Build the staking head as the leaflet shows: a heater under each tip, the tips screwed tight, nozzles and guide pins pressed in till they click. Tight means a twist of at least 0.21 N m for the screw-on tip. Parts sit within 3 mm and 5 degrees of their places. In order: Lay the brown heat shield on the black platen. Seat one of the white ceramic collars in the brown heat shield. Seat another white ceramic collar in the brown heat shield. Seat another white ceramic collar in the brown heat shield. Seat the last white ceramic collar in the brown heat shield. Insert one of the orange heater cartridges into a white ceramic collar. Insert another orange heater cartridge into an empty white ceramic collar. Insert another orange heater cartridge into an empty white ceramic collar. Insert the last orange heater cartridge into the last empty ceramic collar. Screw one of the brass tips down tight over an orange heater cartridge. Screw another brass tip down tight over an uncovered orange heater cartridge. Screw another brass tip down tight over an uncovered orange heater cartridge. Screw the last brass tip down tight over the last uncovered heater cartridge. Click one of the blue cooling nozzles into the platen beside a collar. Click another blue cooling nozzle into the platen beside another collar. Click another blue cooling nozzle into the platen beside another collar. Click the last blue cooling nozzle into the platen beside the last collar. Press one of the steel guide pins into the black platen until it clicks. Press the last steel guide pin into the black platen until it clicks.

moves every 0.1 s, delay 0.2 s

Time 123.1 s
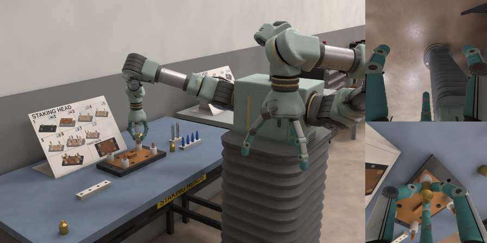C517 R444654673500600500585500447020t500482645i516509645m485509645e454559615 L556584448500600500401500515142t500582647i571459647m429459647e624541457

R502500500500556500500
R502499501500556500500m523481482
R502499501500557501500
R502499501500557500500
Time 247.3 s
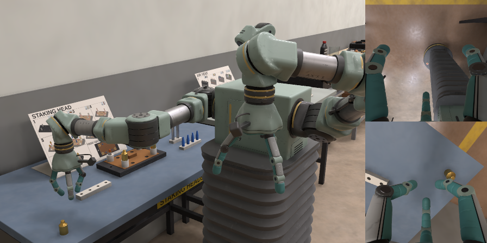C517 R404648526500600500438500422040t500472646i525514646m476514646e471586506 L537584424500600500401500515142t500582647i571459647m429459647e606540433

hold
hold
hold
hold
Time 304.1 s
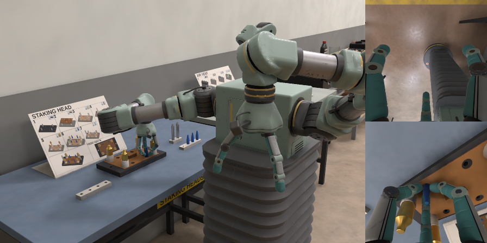C517 R456663649500600500403499523017t500483645i514508645m485508645e432603584 L537584424500600500401500515142t500582647i571459647m429459647e605540433

R505451504t500498501
R512445509t500499501
R526452521i501500500
R540463534
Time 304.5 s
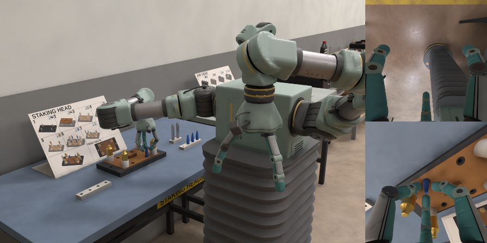C517 R456655649500600500403499523025t500480646i518510646m482510646e431597585 L537584424500600500401500515142t500582647i571459647m429459647e605540433

R553479545
R560491552
R564501555
R565506555
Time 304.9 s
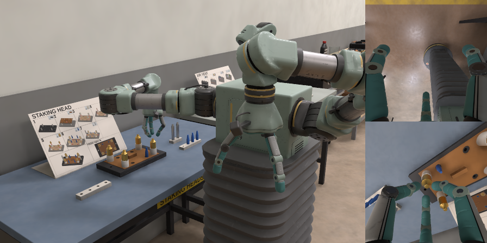C517 R469641661499600500403499523026t500479647i519510646m482510646e434585606 L537584424500600500401500515142t500582647i571459647m429459647e605540433

R565509554500501500500
R564510553
R560511550
R553513544
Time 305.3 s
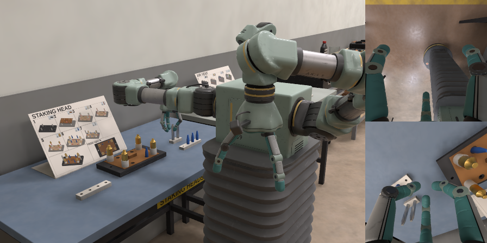C517 R486643678499600499403499523026t500479647i519510646m482510646e442585625 L537584425500600500401500515142t500582647i571459647m429459647e605540433

R538518532
R522521518
R509517508
hold
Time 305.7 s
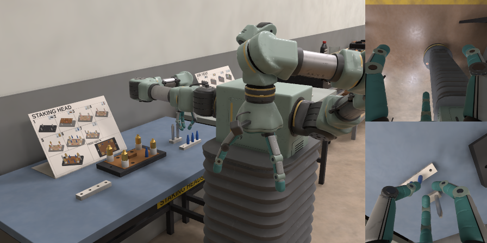C517 R504649694499600499403499524026t500479647i519510646m482510646e457586646 L537584425500600500401500515142t500582647i571459647m429459647e605540433

hold
hold
hold
hold
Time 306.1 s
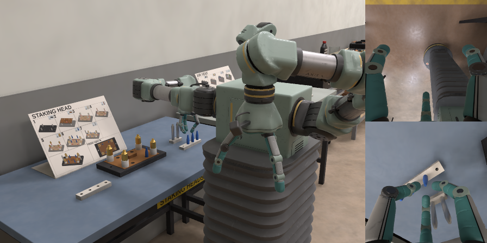C517 R505652696500600500403500524026t500479647i519510646m482510646e457587646 L537584424500600500401500515142t500582647i571459647m429459647e605541433

hold
R502510500500500499500
R502520500
R502527500
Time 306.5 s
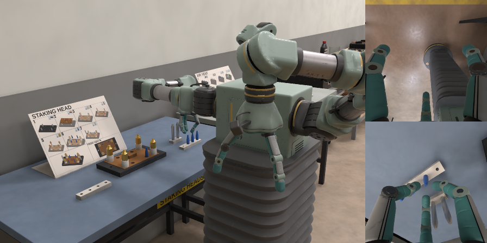C517 R505653696499600500403500524026t500479647i519510646m482510646e457587646 L537584425500600500401500515142t500582647i571459647m429459647e605540433

R502527501
R502524500
R501520500
R501513500
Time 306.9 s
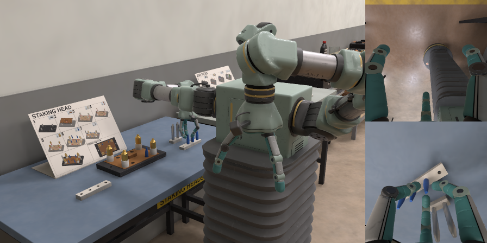C517 R505661696500600500403500524026t500479647i519510646m482510646e458588647 L537584424500600500401500515142t500582647i571459647m429459647e605540433

hold
R501501500
Rt500504500i496498500m503498500
Rt500505500i491495500m504498500
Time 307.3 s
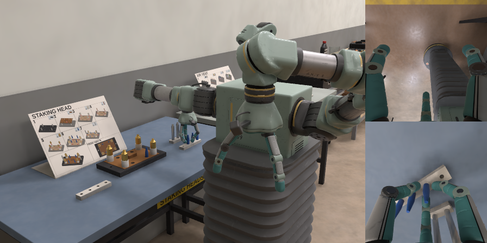C517 R505666696500600500403501524026t500479647i519510646m482510646e459588648 L537584425500600500401500515142t500582647i571459647m429459647e605540433

Rt500505500i496498500m504498500
Rt500505500i495497500m504498500
Rt500505500m504498500
Rt500502500i499500500m502499500
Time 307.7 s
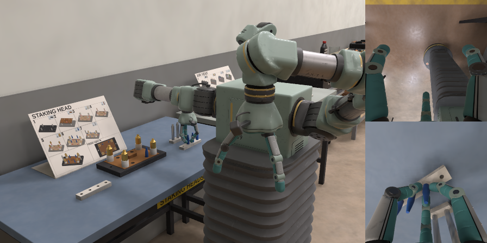C517 R505666696500600500403501524016t500484647i513507647m485508647e459588647 L537584424500600500401500515142t500582647i571459647m429459647e605540433

Rt500506497i492495495m508496496
Rt500510494i486492491m513492492
Rt500510494i486492491m514492491
Rm513492492
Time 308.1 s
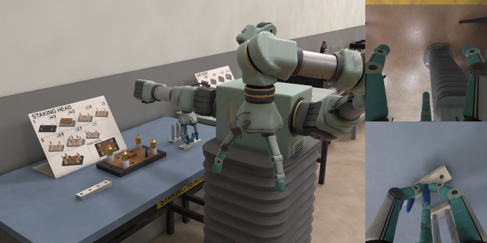C517 R505666696501600500403501524011t500487647i512507647m487507647e459588647 L537584424500600500401500515142t500582647i571459647m429459647e605540433

Rt500511494i485492491m514491491
Rt500513493i483491489m516490490
Ri482490489
Rm517490489
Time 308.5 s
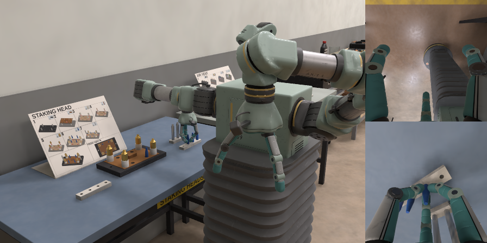C517 R505666696500600500403501524009t500488646i511506646m489507646e458588647 L537584424500600500401500515142t500582647i571459647m429459647e605540433

hold
R501490500
R501475500
R495457498500499500500
R485441493
R470437487
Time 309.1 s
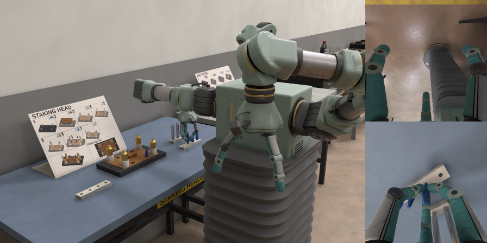C517 R505660696501600500403501524009t500488646i511506646m489507645e457588646 L537584425500600500401500515142t500582647i571459647m429459647e605540433

R454442481t500515492i480489487m519489488
R441453476t500517490i478488484m521487485
R433465473t500518489i477488483m522487484
R429475471i477488484
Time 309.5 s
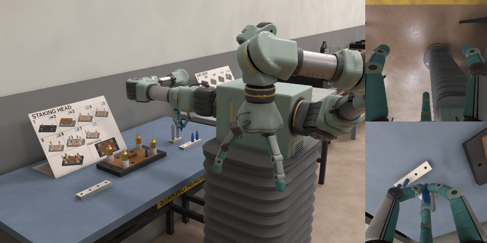C517 R492641690501600500403501523009t500488646i511505646m489506645e448585635 L537584424500600500401500515142t500582647i571459647m429459647e605540433

R427482470499500501500e467503445
R426489469i476487483m523486483
R425497469
R427508470
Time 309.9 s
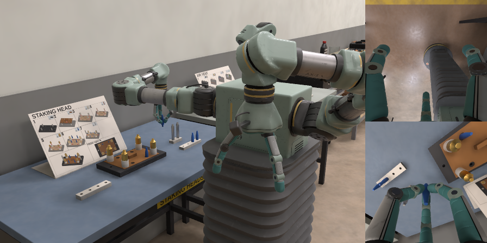C517 R468634679501600500403501523008t500488645i510506645m489507645e438585617 L537584424500600500401500515142t500582647i571459647m429459647e605540433

R430520471
R441536475
R455551481500500501500
R471556488
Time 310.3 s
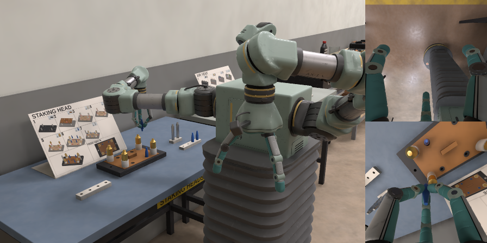C517 R447637669501600500403501523008t500488645i510506645m489506645e433589605 L537584424500600500401500515142t500582647i571459647m429459647e605540433

R485551494
R495537497
R500520499
hold
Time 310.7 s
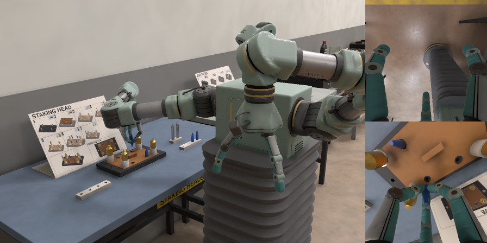C517 R437655665500600500403500523008t500488645i510506645m489506645e433601597 L537584425500600500401500515142t500582647i571459647m429459647e605540433

hold
R501499500
hold
hold
R501501500
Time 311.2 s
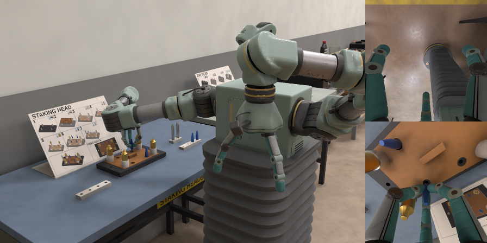C517 R437659665500600500403500523008t500488645i510506645m489506645e434605596 L537584424500600500401500515142t500582647i571459647m429459647e606540433

R501503500
R501505499
R502505500
R502506500
R501505500
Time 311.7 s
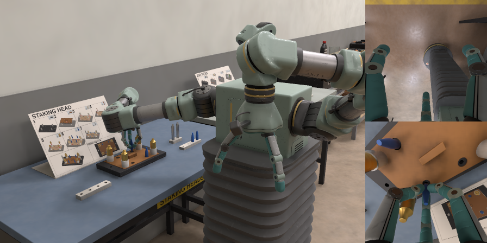C517 R437660665500600500403500523008t500488645i510506645m489506645e434606596 L537584424500600500401500515142t500582647i571459647m429459647e605540433

R501503500
hold
hold
hold
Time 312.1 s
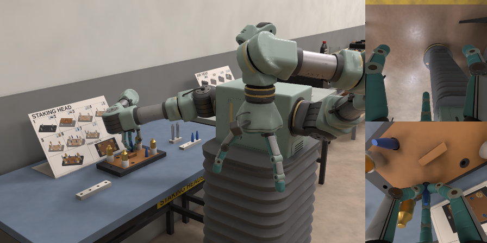C517 R437662665500600500403500523008t500488645i510506645m489506645e434607596 L537584424500600500401500515142t500582647i571459647m429459647e605540433

R501505500
R502509500
R502512500
R501513500
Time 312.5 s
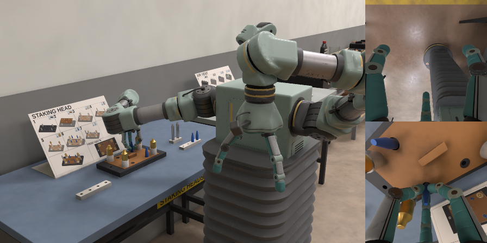C517 R437662665500600500403500523008t500488645i510506645m489506645e434607596 L537584424500600500401500515142t500582647i571459647m429459647e605540433

hold
R501508500
R501502500
R501497500
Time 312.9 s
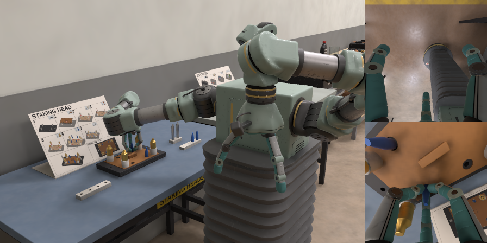C517 R437664665499600500403499524008t500489645i510506645m489507645e435609596 L537584424500600500401500515142t500582647i571459647m429459647e605540433

R501497500
R501497500
hold
hold
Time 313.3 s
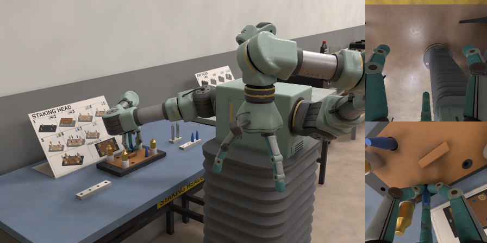C517 R437664665500600500403500523008t500488645i510505645m489506645e434608596 L537584425500600500401500515142t500582647i571459647m429459647e605540433

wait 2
Rt500510495i487493492m512493493
Rt500499500i499500500m501500500
Rt500499500i501501500m499501500
Rt500498500i502501500m498501500
Rt500497499i503501499m497501499
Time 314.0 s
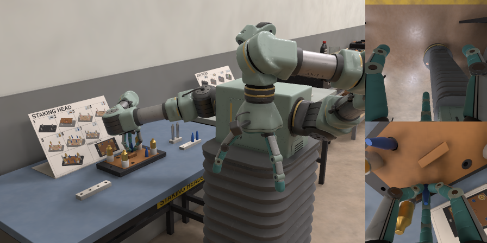C517 R437664665500600500403500523011t500487646i512506646m488507646e434608595 L537584424500600500401500515142t500582647i571459647m429459647e605540433

hold
Rt500498500m499500500
Rt500498501i502502501m499501501
R501490500t500496501i504503501m497502501
R501475500t500496501m497502501
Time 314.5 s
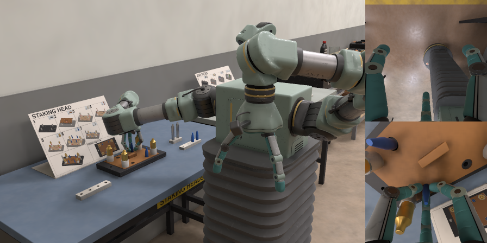C517 R437664665500600500403500523017t500483645i514507645m485508645e434608595 L537584424500600500401500515142t500582647i571459647m429459647e605540433

R504458501
R509447503500499500500
R521446510500495500500
R537454519500489500500
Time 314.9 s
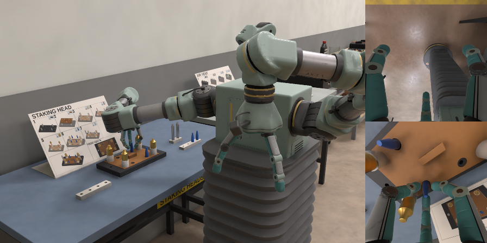C517 R437656665500600500403500523025t500479646i518510646m482510646e433601596 L537584425500600500401500515142t500582647i571459647m429459647e605540433

R553468528499483500500
R565482534499479500500
R572493537500477500500
R574500537500477500500
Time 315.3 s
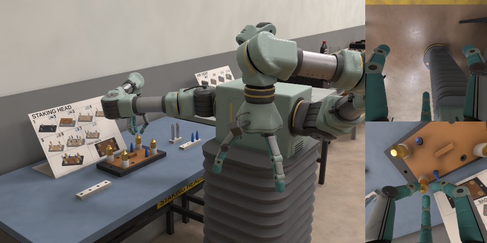C517 R449641671500600500401500511026t500479646i518510646m482510646e434590607 L537584424500600500401500515142t500582647i571459647m429459647e605540433

R575504537500477500500
R575506537500477500500
R575507538501476500500
R575507538501476500500
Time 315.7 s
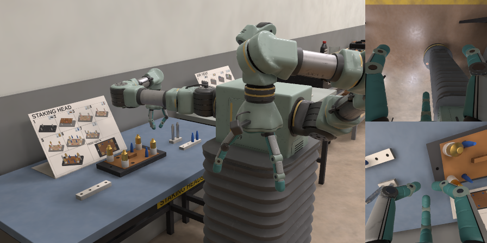C517 R469641683500600499401499488026t500479646i518510646m482510646e439586621 L537584425500600500401500515142t500582647i571459647m429459647e605540433

R575507538501476500500
R575507538500477499500
R572508536500478500500
R565509533501480500500
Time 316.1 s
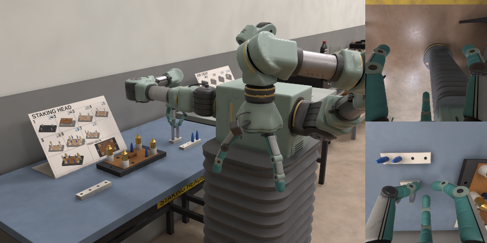C517 R493644697499600499408499461026t500479646i518510646m482510646e452586641 L537584425500600500401500515142t500582647i571459647m429459647e605540433

R551513525501484500500
R533519516501490500500
R517519508
hold
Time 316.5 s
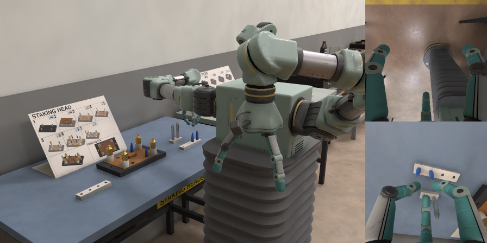C517 R514647709500600499419499441026t500479646i518510646m482510646e469587656 L537584425500600500401500515142t500582647i571459647m429459647e605540433

R503505501
hold
hold
hold
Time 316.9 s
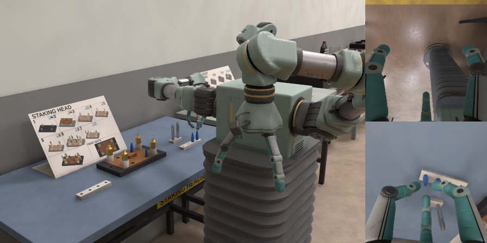C517 R517653711500600500422500438026t500479646i518510646m482510646e473589659 L537584424500600500401500515142t500582647i571459647m429459647e605541433

hold
hold
R501509500500499500500
R501520500500499499500
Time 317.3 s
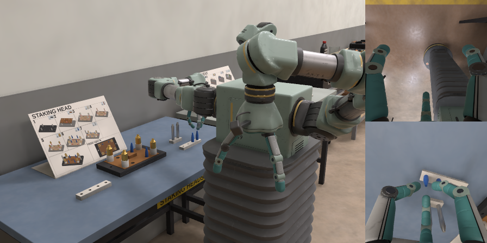C517 R518653711500600500422500438026t500479646i518510646m482510646e473589659 L537584425500600500401500515142t500582647i571459647m429459647e605540433

R501527500
R501528501
R501524501
R501520500
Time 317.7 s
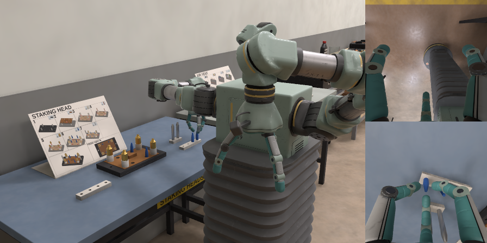C517 R518659711500600500422500437026t500479646i518510646m482510646e473590659 L537584424500600500401500515142t500582647i571459647m429459647e605540433

R501513500
hold
hold
R501499500t500503500i497499500m503498500
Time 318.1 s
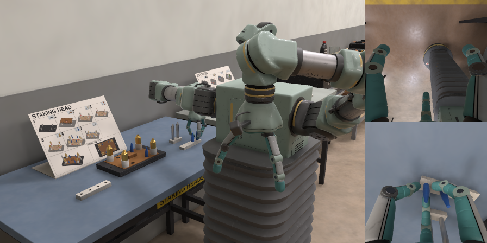C517 R518665711501600500422500437026t500479646i518510646m482510646e474592659 L537584425500600500401500515142t500582647i571459647m429459647e605540433

Rt500510500i492495500m504498500
Rt500505500m504498500
Rt500504500i496498500m504498500
Rt500503500i497499500m504498500
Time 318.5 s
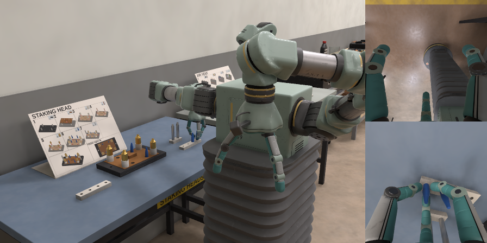C517 R518666711501600500422500437017t500485646i514508647m485509647e474592659 L537584424500600500401500515142t500582647i571459647m429459647e605540433

Rt500501500m501499500
Rt500506497i490494495m508495495
Rt500512493i482490488m516490489
Rt500514492i481489487m518490488
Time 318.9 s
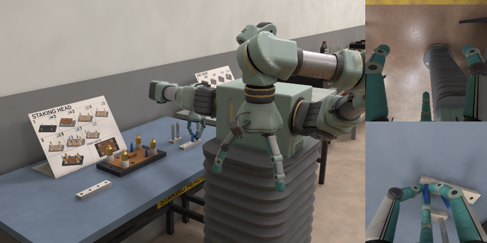C517 R518666711501600500422500437012t500486647i512507647m487508647e474592659 L537584424500600500401500515142t500582647i571459647m429459647e605540433

Ri482490488
Rt500515492i481489487m519490488
Rt500516491i479488485m520489486
Rm521488486
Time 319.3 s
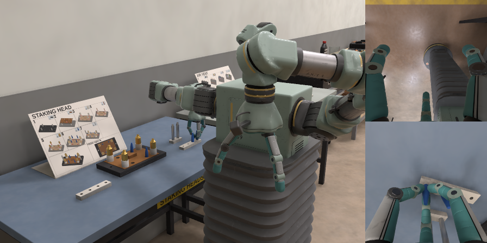C517 R518666711501600500422500437009t500488646i510506646m488507645e474592659 L537584424500600500401500515142t500582647i571459647m429459647e605540433

Ri478487484
Rt500517490
R501490500
R500475499
R495458494m521488485
R485446484500499501500i477487483
R472444472500498501500
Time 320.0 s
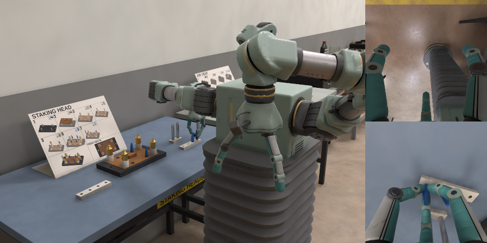C517 R517661711501600500422500437008t500488645i510506646m488507645e472590658 L537584425500600500401500515142t500582647i571459647m429459647e605540433

R460451460
R451462451500498500500
R445473446499497500500
R443481443
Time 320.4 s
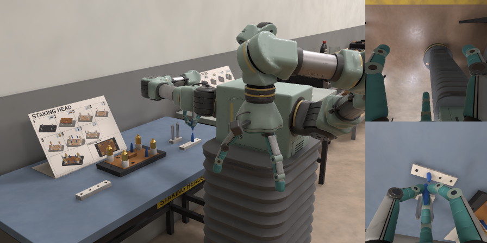C517 R508645701500600501423501436008t500488645i510506646m488507645e459586648 L537584424500600500401500515142t500582647i571459647m429459647e605540433

R442487442499497501500e449502437
R442491441499497501500e453503431
R441494441499497501500e457505427
R441495441e463505422
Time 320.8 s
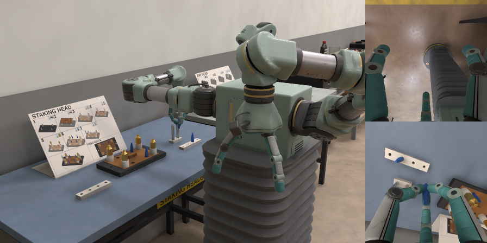C517 R490638682500600501425501433008t500488645i510506646m489507645e443586627 L537584424500600500401500515142t500582647i571459647m429459647e605541433

R441496441499498500500e470506421
R441499441499497500500
R441503441499497501500
R443509442499497501500
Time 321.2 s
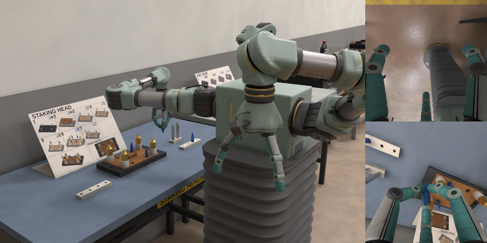C517 R473637665500600501427501432008t500488645i510506646m489507645e434587608 L537584424500600500401500515142t500582647i571459647m429459647e605540433

R444516443499498501500
R449527449499498501500
R457539457499498501500
R470546469499498500500
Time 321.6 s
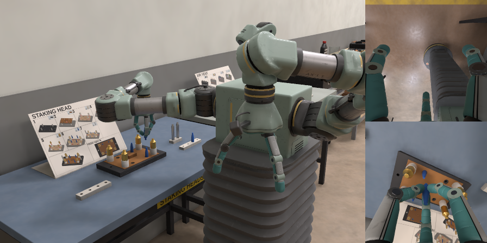C517 R454640645500600501429500429008t500488645i510506646m489507645e431592580 L537584424500600500401500515142t500582647i571459647m429459647e605540433

R483545482e513549473
R494535492e511539485
R499520498500500501500i477486482m522488485e507524492
Re504511496
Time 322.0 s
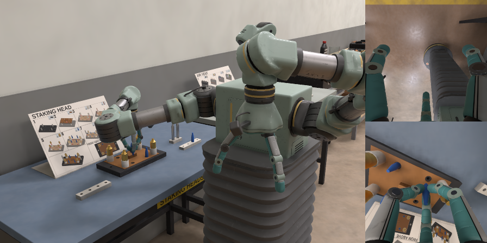C517 R442655632500600500431500428008t500488645i510506646m489507645e435610564 L537584424500600500401500515142t500582647i571459647m429459647e606540433

hold
hold
hold
hold
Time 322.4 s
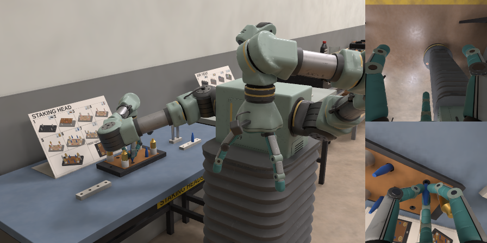C517 R442659631499600500431500428008t500488645i510505646m489507645e436612564 L537584425500600500401500515142t500582647i571459647m429459647e605540433

R502501500t500518489
R502503500
R502505500
R502505500
R502506500
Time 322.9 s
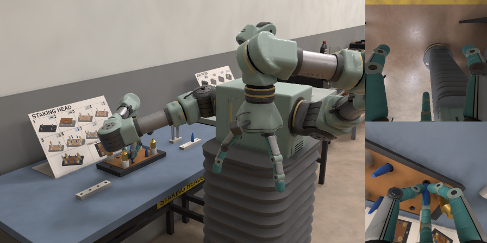C517 R442659631499600500431499428008t500488645i510505646m489507645e436613564 L537584424500600500401500515142t500582647i571459647m429459647e605540433

R502505500
R501504500
hold
hold
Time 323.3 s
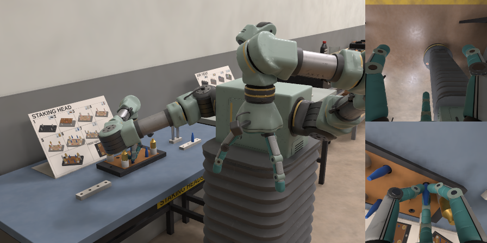C517 R442662631499600500431500428008t500488645i510506646m489507645e437615564 L537584424500600500401500515142t500582647i571459647m429459647e605540433

hold
R501505501i476485482
R501509501
R501512501
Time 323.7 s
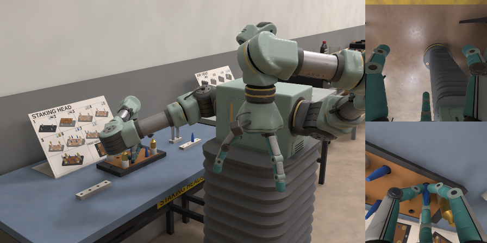C517 R442662631499600500431500428008t500488645i510505646m489507645e437615564 L537584424500600500401500515142t500582647i571459647m429459647e605540433

R501513500
hold
R500507501
R500502501i476486483m523486484
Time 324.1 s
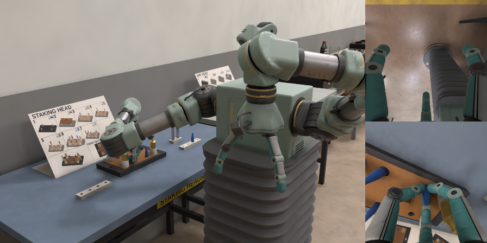C517 R442664631499600500431499428008t500489645i510505645m489507645e438618564 L537584424500600500401500515142t500582647i571459647m429459647e605540433

R500497501
hold
R501497501
hold
